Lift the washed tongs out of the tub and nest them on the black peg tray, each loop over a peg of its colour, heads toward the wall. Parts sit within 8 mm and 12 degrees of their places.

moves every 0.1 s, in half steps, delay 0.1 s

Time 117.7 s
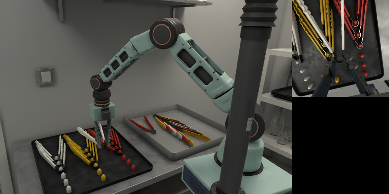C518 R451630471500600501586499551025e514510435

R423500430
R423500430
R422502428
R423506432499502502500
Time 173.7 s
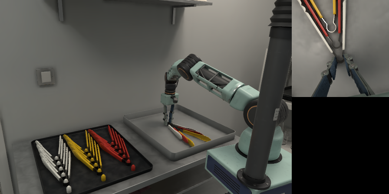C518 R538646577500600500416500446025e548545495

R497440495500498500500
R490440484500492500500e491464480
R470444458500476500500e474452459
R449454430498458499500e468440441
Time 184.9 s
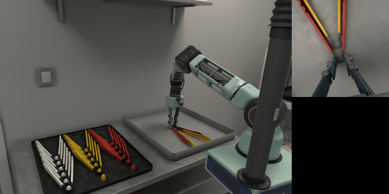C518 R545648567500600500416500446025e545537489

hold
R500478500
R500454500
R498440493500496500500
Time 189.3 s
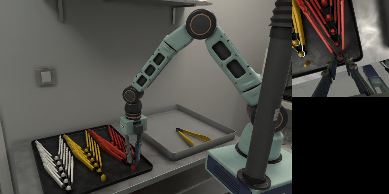C518 R490639460502600500586499551025e542502440

R500542500
R500536500
R500526500
R500514500
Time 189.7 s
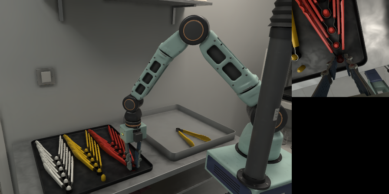C518 R490647460502600500586499550025e538506442

hold
hold
R500500500501500498525
hold
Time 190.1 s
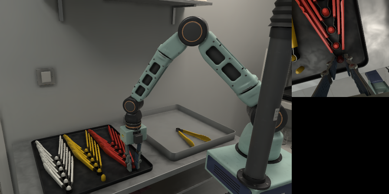C518 R490648460502600500586498550027e537506442

hold
hold
hold
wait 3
R500480500
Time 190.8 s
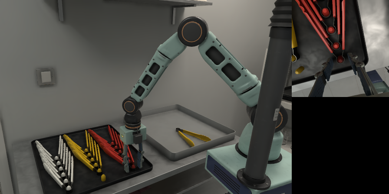C518 R490648460502600500586498550050e537506441

R502460501500502500500
R507438511500510500500
R515428523500520500500
R526438541499536502500
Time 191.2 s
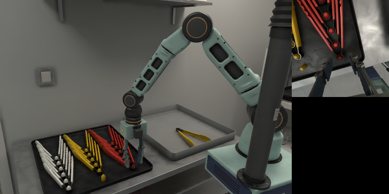C518 R491638462502600500589498546050e544500440

R535458555500550500500e530478498
R540480561500556500500
R539492560500556500500
R541496564500556500500
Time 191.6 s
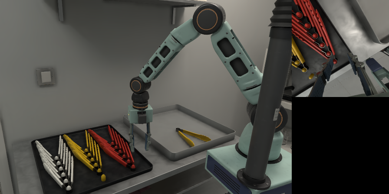C518 R498630473501600500599499511050e550496441

R539498563500556500500
R539500560500556500500
R540502561500558500500
R540502561500556500500
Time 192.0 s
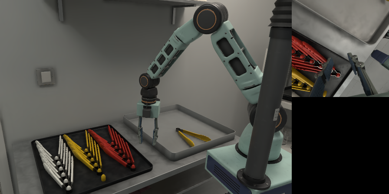C518 R507629487501600499595499468050e551496445

R539500563501554498500
R539500563501556498500
R539500560500556500500
R539500560500556500500
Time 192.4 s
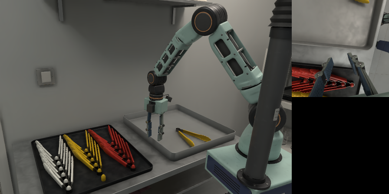C518 R516629500501600499573499431050e551498450

R539500560500556500500
R539500563501558498500
R539500563501554498500
R539500560502554501500
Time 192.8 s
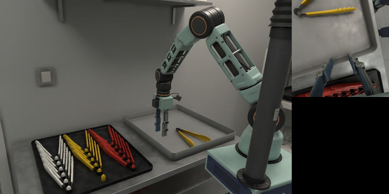C518 R524629514500600499537499407050e549501455

R539502560502556501500
R540500561500556500500
R540500561501556498500
R539500560501556498500
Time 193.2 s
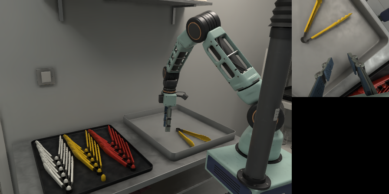C518 R533629527500600499496499400050e548505461

R538500562500556500500
R539502563500556500500
R540502561501556498500
R540504561503556500500
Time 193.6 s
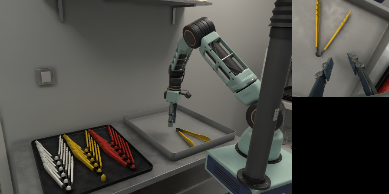C518 R541630540500600499455499411050e547511469

R539508560502554501500
R535514555500550500500
R530518548501544498500
R521524535501532498500e493534525
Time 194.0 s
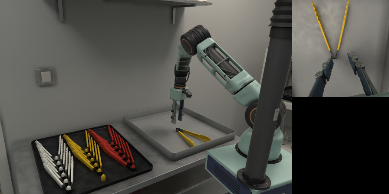C518 R549632553500600499424499436050e546519478

R515524523502520501500e493528518
R507516511502510501500e497514510
hold
hold
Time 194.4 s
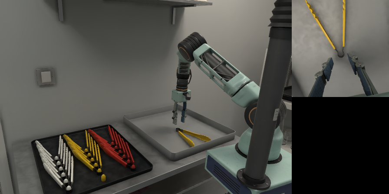C518 R552636557500600500415500447050e546523480

R500500500
R500504500
R498528499
R496552499
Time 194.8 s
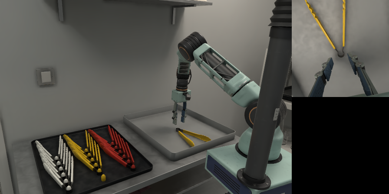C518 R552636557500600500416500446050e545524481

R497556500
R500544500
R500522500
hold
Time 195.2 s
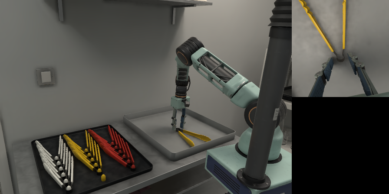C518 R551647557500600500416500446050e544529484

hold
hold
R500500500
R500500500500500500460
R500500500500500500460
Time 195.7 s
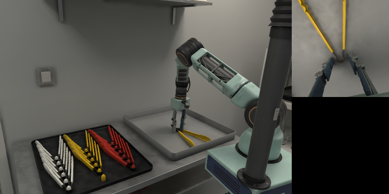C518 R551647557500600500416500446049e544529484

R500500500500500500460
R500500500500500500460
hold
hold
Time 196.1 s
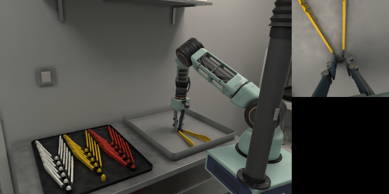C518 R551647557500600500416500446025e544529484

hold
hold
hold
hold
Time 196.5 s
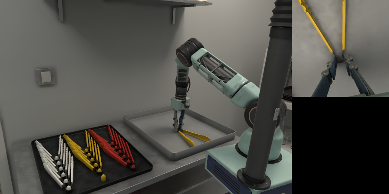C518 R551647557500600500416500446025e544529484

R500478500
R500456500
R497440495500496500500
R490440484498488499500
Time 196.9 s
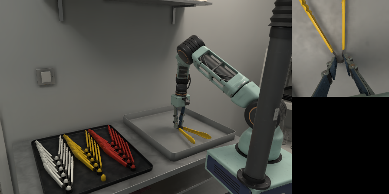C518 R551639556500600501416500445025e545524481

R469446462498472499500
R451458440498454499500
R441476426500444500500
R441490426500442500500
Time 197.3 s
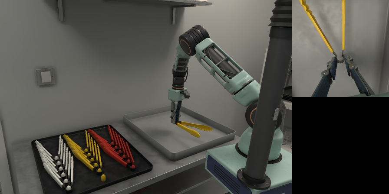C518 R540630543500600501441500419025e545513470

R441498426498442499500
R440500425498442499500
R441500426497444500500
R443500425497444500500
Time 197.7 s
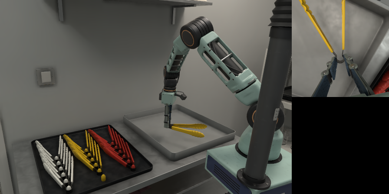C518 R529630529500600500476500403025e544507460

R441500426499442502500
R440500425500442500500
R441500426498444499500
R441500426498444499500
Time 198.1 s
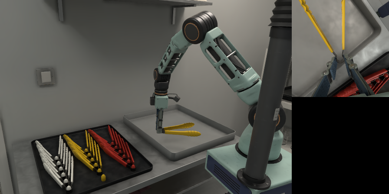C518 R516630512500600500520500402025e544503452

R443500428499444502500
R441498426499444502500
R441500426499442502500
R441500426500442500500
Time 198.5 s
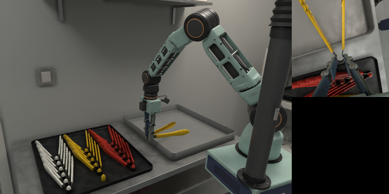C518 R504630496500600499559499420025e544501446

R443500428500444500500
R441498426500444500500
R441500426500444500500
R443500425498444499500e484508472
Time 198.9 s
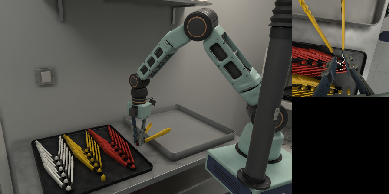C518 R491630480501600500588499452025e542501440

R441500426497442500500
R441500426499442502500
R443500428500444500500
R441500426500444500500
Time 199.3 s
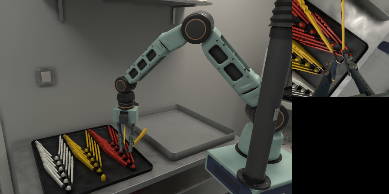C518 R479630464501600499600498493025e538504435

R440502425500442500500
R443506428500444503500
R448512434500450503500
R454520442500456500500
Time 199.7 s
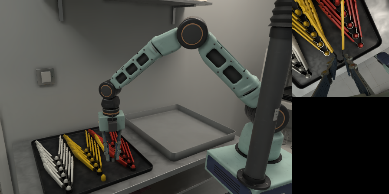C518 R466632449501600500594499535025e533508431

R468526461500468500500
R479526475499480502500
R492516488
R498504496499498502500
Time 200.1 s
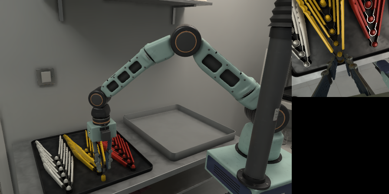C518 R461636442502600500587499550025e529513430

hold
hold
R502514501503500500500
R500530503
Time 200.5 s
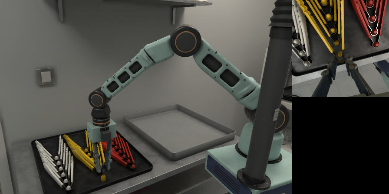C518 R461637442501600500586499550025e529513430

R500540503
R499540502
R500534500
R500526500
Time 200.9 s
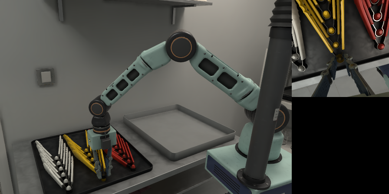C518 R461646443502600500586498550025e526518430

R500514500
hold
hold
R500500500500500500525
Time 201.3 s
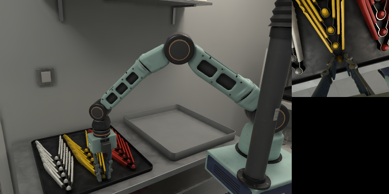C518 R461648443501600500586499550025e525519430

hold
hold
hold
hold
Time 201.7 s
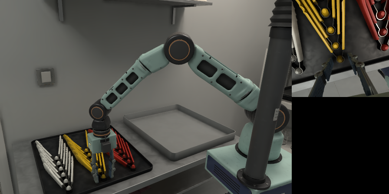C518 R461648443501600500586499550050e525519430

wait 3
R500484500500500500540
R500464500500500500540
R500444500502500501540
R503430500500500500540
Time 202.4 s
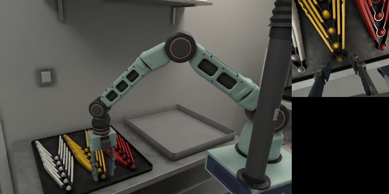C518 R461642443501600501586499550065e528515430

R504414498500498500540
R510408500500498500540
R525410497500500500540
R541422494498500499540
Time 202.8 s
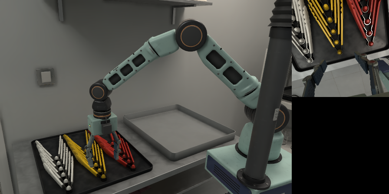C518 R463624442500600501586499551101e537504429

R556450491498498499531
R563482492500498500500
R553498492500498500500
R538500495
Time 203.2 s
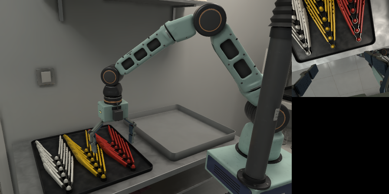C518 R475615441500600500585500552138e548495428

R520502498
hold
hold
hold
